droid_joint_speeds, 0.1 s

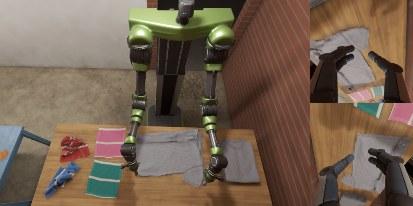R joints 10 22 82 20 -65 149, 671 -285 1044, 5 0 -100, -95 -32 -5, 33, tips 0 -26 145, 12 25 147, -12 24 146. L joints 2 34 63 21 -59 145, 741 204 1043, 5 0 -100, 88 -47 4, 33, tips 0 26 146, 12 -24 146, -12 -25 147. Torso joints 814. Base. Camera 798 -151 2293, -46 1 -89, 1 100 0

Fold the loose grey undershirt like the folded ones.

[0.01, 0.13, -0.17, -0.01, -0.03, 0.06, 0.74, 0.000, 0.000, 0.000, 0.000, 0.000, 0.000, 0.000, 0.000, 0.000, -0.02, 0.25, -0.40, 0.01, 0.09, 0.00, 0.74, 0.000, 0.000, 0.000, 0.000, 0.000, 0.000, 0.000, 0.000, 0.000, 0.000, 0.000, 0.000, 0.00]
